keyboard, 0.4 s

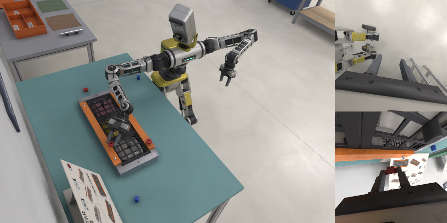R -194 1163 830, -31 48 -82, 93 0 -36, 32. L 500 1125 1367, 0 100 0, 55 0 -83, 50. Base. Camera 1267, 7 73 68, 100 -9 0

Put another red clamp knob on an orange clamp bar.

R> d34 f7 s17 q3 x12
